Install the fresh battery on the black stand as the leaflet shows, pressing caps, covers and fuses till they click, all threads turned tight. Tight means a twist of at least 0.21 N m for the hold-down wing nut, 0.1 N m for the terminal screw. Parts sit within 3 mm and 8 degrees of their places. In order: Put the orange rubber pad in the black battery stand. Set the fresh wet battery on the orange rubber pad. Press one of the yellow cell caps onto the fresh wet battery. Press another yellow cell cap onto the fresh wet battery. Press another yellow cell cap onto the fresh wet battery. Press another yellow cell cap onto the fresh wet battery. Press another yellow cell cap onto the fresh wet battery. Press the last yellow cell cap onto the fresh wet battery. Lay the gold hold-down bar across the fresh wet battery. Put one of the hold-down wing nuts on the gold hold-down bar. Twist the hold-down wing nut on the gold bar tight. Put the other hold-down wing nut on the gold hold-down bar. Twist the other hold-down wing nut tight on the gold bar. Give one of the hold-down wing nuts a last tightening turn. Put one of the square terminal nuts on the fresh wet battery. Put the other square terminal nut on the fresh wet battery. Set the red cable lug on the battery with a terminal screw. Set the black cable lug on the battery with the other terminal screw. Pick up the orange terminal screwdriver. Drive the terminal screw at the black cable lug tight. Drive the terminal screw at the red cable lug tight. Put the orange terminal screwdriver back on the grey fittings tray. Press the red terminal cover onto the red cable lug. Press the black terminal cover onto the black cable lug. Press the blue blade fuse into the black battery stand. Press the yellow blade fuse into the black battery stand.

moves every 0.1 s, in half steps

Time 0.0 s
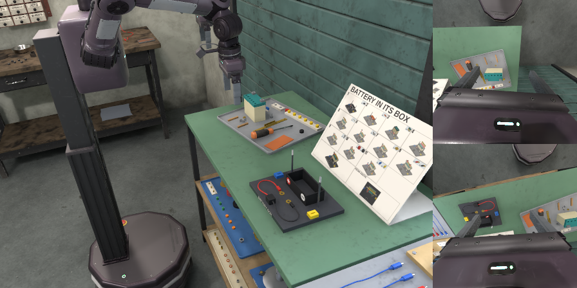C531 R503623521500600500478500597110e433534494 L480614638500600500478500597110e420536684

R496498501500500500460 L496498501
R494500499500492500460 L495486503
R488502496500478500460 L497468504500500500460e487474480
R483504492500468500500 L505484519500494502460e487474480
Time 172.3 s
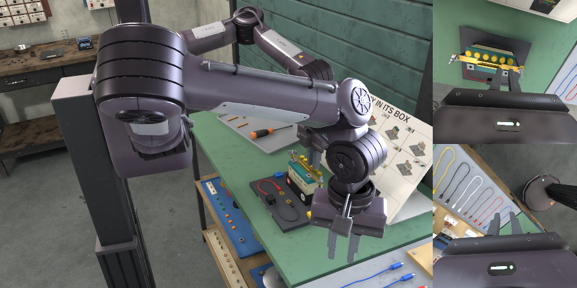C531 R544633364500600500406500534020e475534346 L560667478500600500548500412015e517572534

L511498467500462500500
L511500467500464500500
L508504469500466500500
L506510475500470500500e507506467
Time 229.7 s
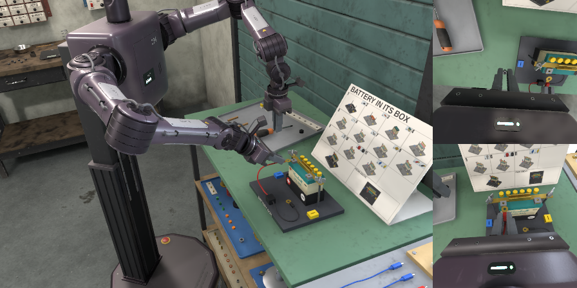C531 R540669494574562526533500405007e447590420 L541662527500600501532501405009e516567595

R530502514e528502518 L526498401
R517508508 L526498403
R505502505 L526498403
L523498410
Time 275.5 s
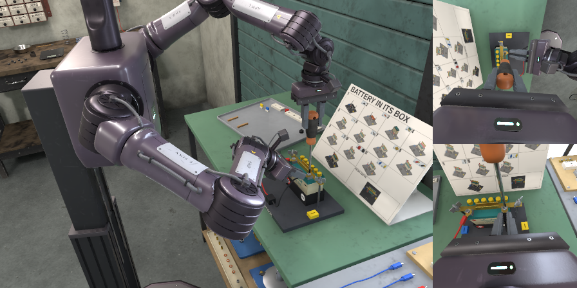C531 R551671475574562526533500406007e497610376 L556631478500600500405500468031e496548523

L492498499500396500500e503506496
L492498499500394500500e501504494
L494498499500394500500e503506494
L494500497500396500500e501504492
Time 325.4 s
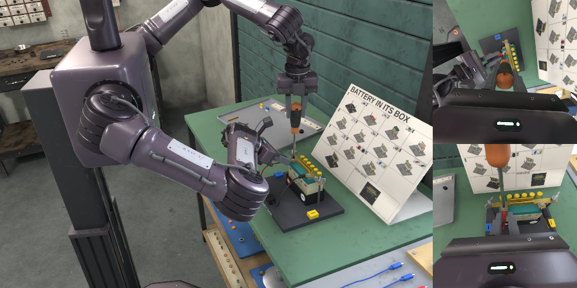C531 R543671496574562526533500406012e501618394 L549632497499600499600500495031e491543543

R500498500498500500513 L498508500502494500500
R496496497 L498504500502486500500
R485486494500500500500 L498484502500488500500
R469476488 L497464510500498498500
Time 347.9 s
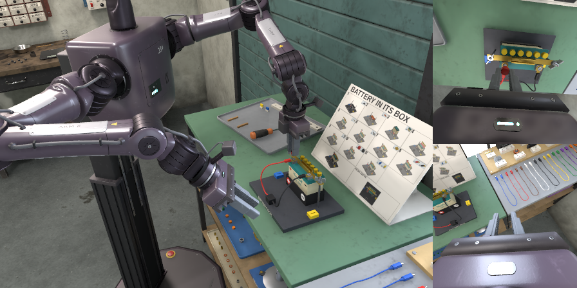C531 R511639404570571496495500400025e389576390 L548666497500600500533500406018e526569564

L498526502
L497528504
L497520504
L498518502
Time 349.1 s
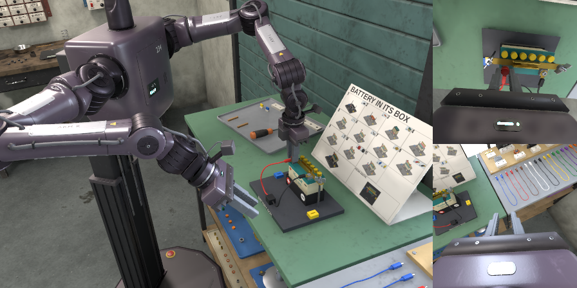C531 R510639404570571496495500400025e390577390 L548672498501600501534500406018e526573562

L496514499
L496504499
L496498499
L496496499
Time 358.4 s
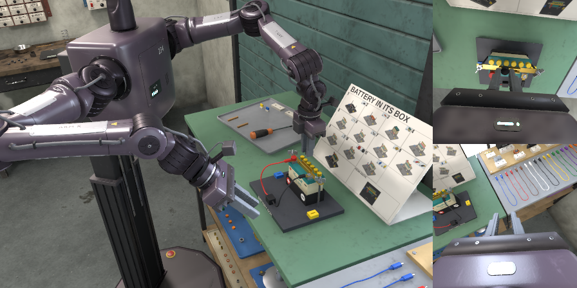C531 R511639404570571496494500400025e389577390 L558664490500600501533501406018e525572556

L483500405
L486506429
L490512460
L496508487
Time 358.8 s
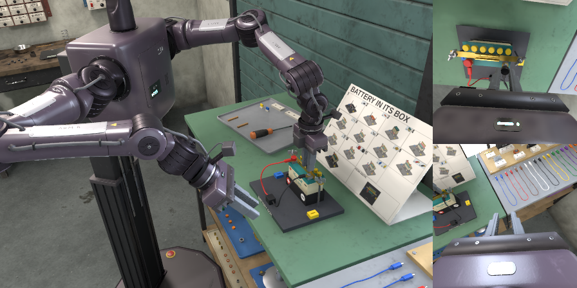C531 R510639404570571496495500400025e389577390 L555666476500600501533501406018e522575540

hold
L499498504
hold
L496502501
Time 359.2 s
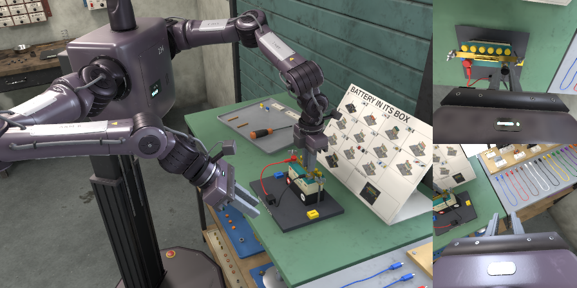C531 R511639404570571496495500400025e389577390 L555666476500600500533500406018e521575539

L497514504
L497524506
L497524506
L499520506
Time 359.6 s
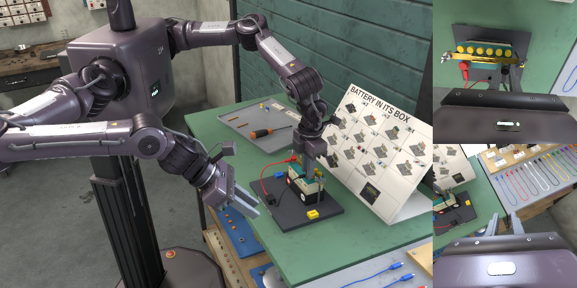C531 R511639404570571496495500400025e389577390 L555671476500600500533500406018e522578539

L499518504
L497518504
L497524504
L497530504
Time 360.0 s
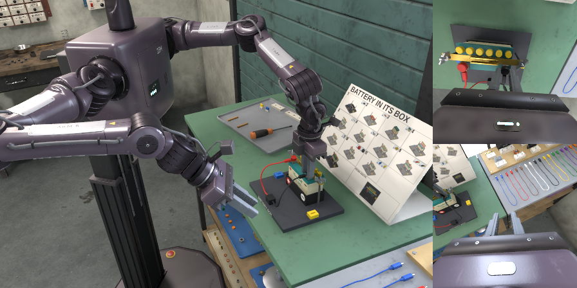C531 R510638404570571496495500400025e389577390 L555672476501600500534499406018e521579538

L497532504
hold
hold
hold
L497522504
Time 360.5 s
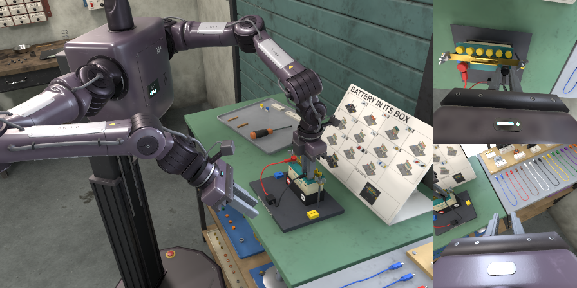C531 R510639404570571496495500400025e390578390 L555672476501600500534500406018e521579538

L497514504
L497504504
L497498504
L497496504
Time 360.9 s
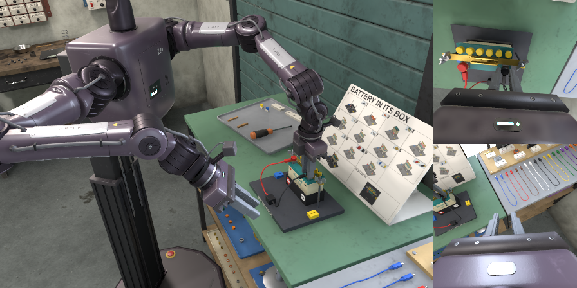C531 R511639404570571496494500400025e389577390 L555672476500600501533501406018e521579538

hold
hold
hold
L498498502
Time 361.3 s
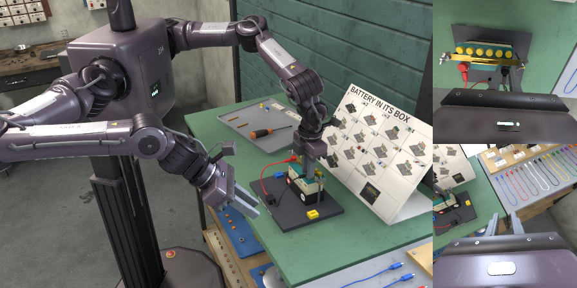C531 R511639404570571496495500400025e389577390 L555672476500600501533501406018e521579538

L498498502498500500511
hold
hold
hold
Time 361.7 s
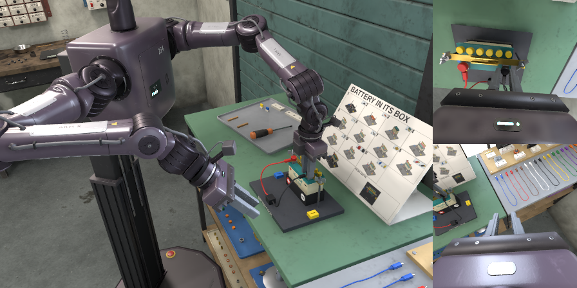C531 R511639404570571496495500400025e389577390 L555672476500600501533501406025e521579538

L497500504
hold
hold
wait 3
L497500506
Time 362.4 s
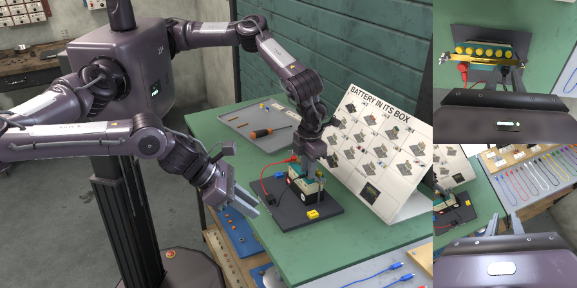C531 R511639404570571496495500400025e389577390 L555672476500600500533500406029e522579539

hold
L497498506
hold
L499498504
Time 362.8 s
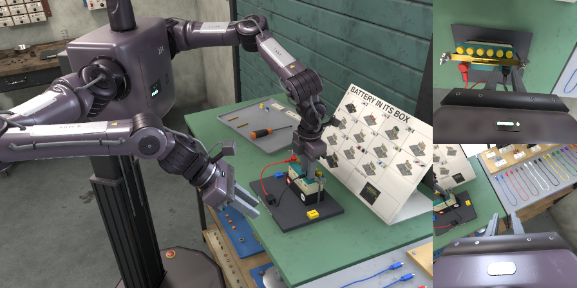C531 R511639404570571496495500400025e389577390 L555672476500600500533500406029e522579539

L499496504
L497478506
L500460514500492502500e501474508
L506462545497468504500e510468540
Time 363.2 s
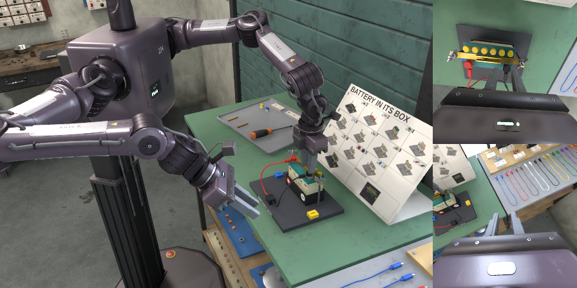C531 R511639404570571496495500400025e389577390 L556666478499600500538500408029e522576541

L513478577495444507500e520482574
L517492595493432509500e522502598
L518498600493428509500e517516605
L520504600493426509500e509520606
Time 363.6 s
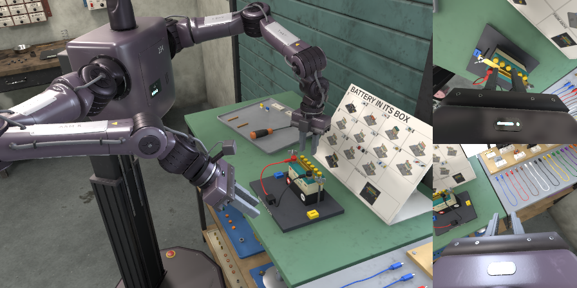C531 R511639405570571496495500400025e389576390 L560665498495600493579500439029e526574562

L519506596491426507500e499520605
L519506594489426505500e489520604
L521508594490426503500
L523512596490426503500
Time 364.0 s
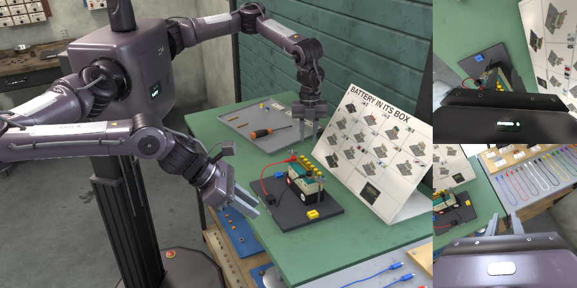C531 R511639404570571496494500400025e389577390 L565667519499598483600499491029e524579587

L523516596488426500500
L522518598488428498500
L525516596490428497500
L525516596490426497500
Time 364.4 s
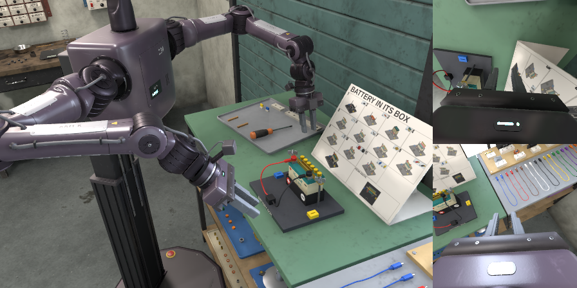C531 R511639404570571496495500400025e389577390 L570670537510597477592500539029e515584607

L525516596491426495500
L527514597491428493500
L526516599493426491500
L524516600493426489500
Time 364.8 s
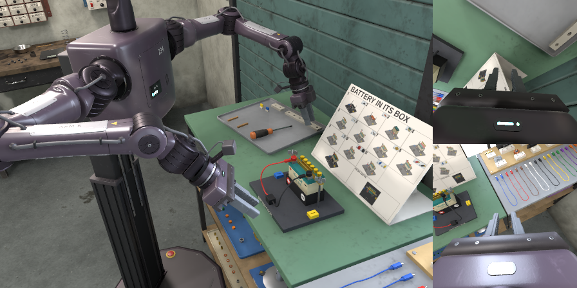C531 R511639404570571496495500400025e389577390 L576674562529594483550500586029e504588621

L524516602495428489500e465500531
L524516602497428490500e475498523
L522514598497430490500e484504510
L516514583499440490500e491502509
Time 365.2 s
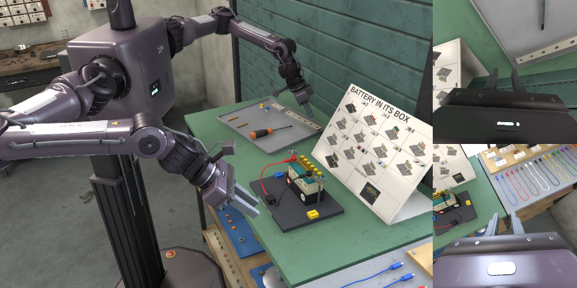C531 R511639405570571496495500400025e389576390 L582678584541591500499500600029e498588626

L511508562501454492500e500500500
L505502533501476496500e502502498
L501500510
hold
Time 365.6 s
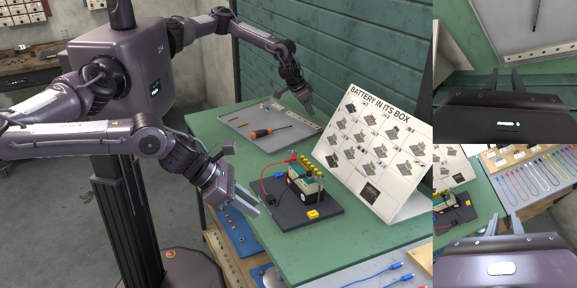C531 R511639404570571496495500400025e389576390 L583679590543590507484500599029e497588627

hold
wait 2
L496498497
L497498495
hold
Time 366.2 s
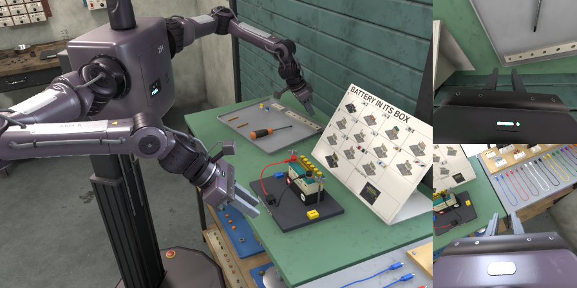C531 R511639405570571496495500400025e389576390 L583679589543590507484500599029e497588627

hold
L498498500500498500500
hold
B500500502
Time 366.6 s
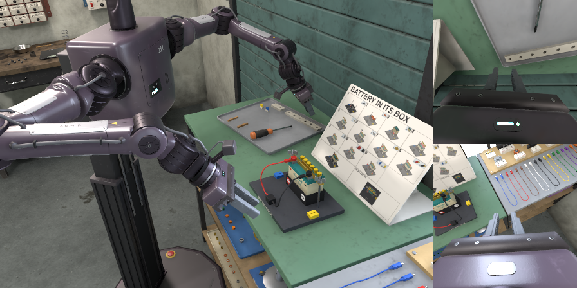C531 R511639404570571496495500400025e389576390 L583679589543590507483500599029e497588626

B500500512
B500500527
B500500544
B500500556
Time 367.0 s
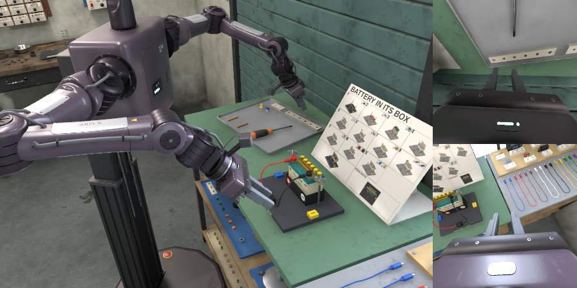C531 R521639414570571503504500400025e399576388 L575679605542590512474500596029e489588632

B500500564
B500501566
B499501564
B499500558
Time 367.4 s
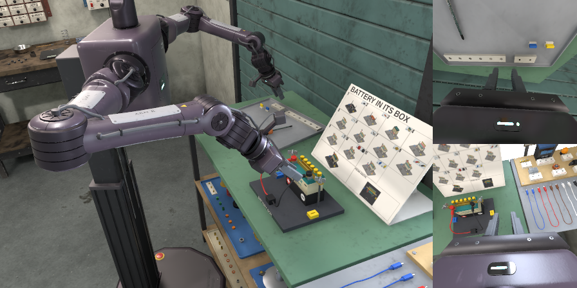C531 R540639437568571517524500403025e425576388 L555679635539590519455500589029e465588644

B500500546
B500500531
B500500514
hold
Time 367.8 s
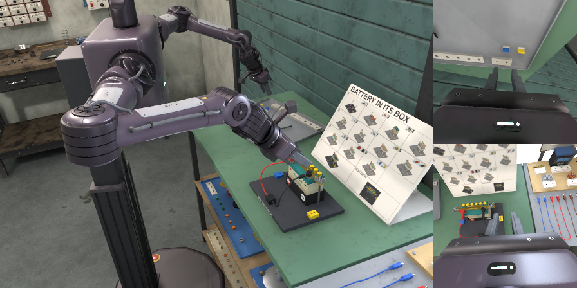C531 R546639447567571522532500405025e438577389 L545679646537590522448500586029e452588649

hold
hold
hold
hold
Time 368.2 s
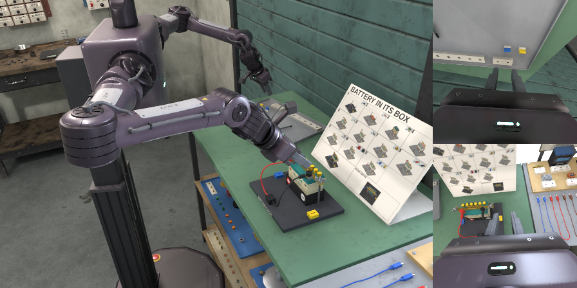C531 R546639447567571522531500405025e438576389 L546679645537590522448500586029e452588649

L496522501
L496544501
L496552501500498500500
L497546504
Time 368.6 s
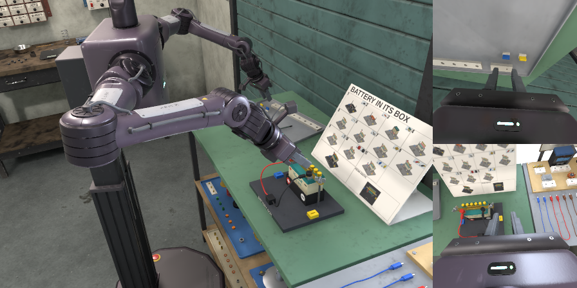C531 R546639447567571522531500405025e438576389 L546688645537590523448500585029e454591648

L496528501
hold
hold
hold
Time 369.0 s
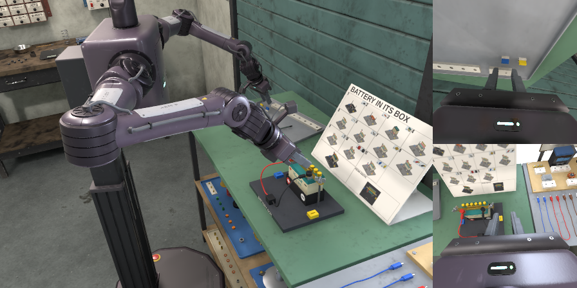C531 R546639447567571522531500405025e438576389 L545690646537590523448500585029e455592648

L498516498500502500500
L498536498
L496542497502502500500
L498532500
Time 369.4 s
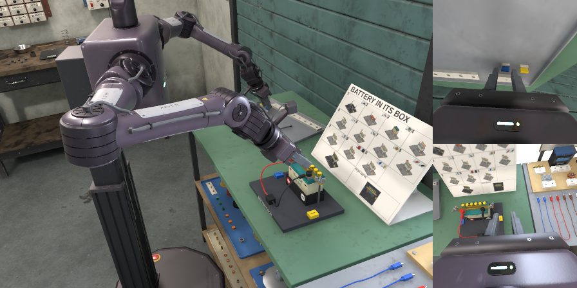C531 R546639447567571522531500405025e438576389 L545698645537590523449499586029e457594647

L498518500500500498500
hold
L496498499
L496498499500500500471
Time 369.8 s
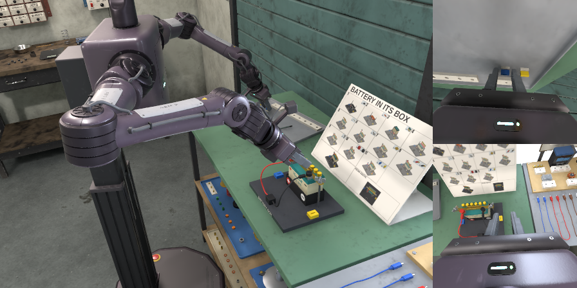C531 R546639447567571522531500405025e438576389 L545699645538590523449500586029e457595646

hold
hold
hold
hold
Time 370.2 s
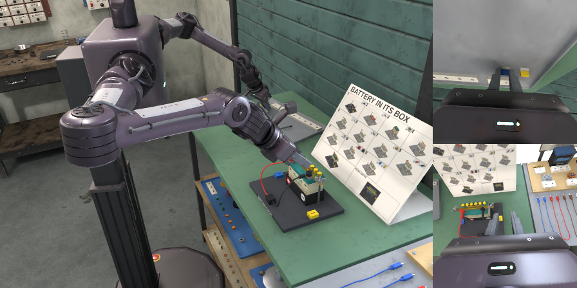C531 R546639447567571522531500405025e438576389 L545699645538590523449500586018e457595646

hold
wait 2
L498476500
L499454494500502500500
L498442469500512500500
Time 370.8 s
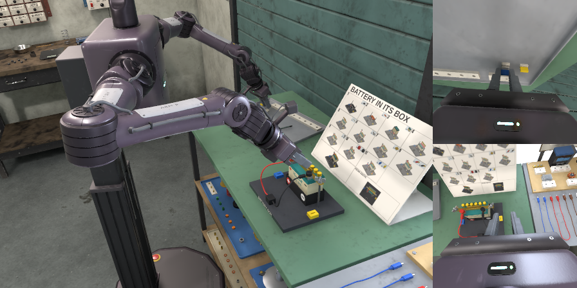C531 R546639447567571522531500405025e438576389 L545694645538590522449500586018e456593647

L496442443500522500500
L497462421500530500500e500486502
L499486409500534500500
L499498405500536500500
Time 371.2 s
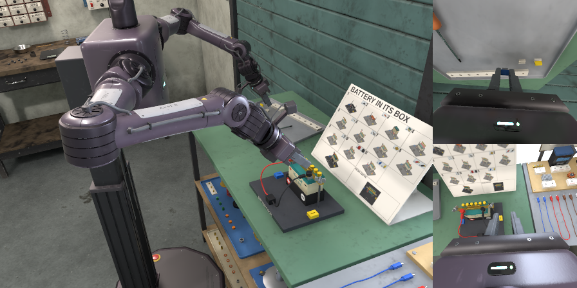C531 R546639447567571522531500405025e438577389 L545686629542590514468500595018e454590648

L495500404500536500500
L495498404498536500500
L495498406498534500500
L495498406500534500500e532502488
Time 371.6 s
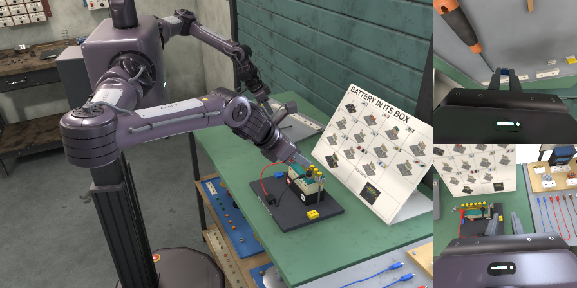C531 R546639447567571522531500405025e438577389 L545686608544590502495500600018e458592647

L495498404500536500500e536502485
L495496404500536500500e539504481
L493498406500536500500
L495498408498536500500
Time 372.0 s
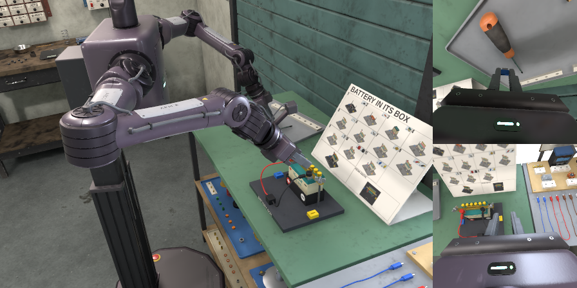C531 R546639447567571522531500405025e438576389 L544686587543590491522499597018e465593643

L493498406498536500500
L493498406500536500500
L493498406500536500500e549504469
L493498406500534500500e552502463
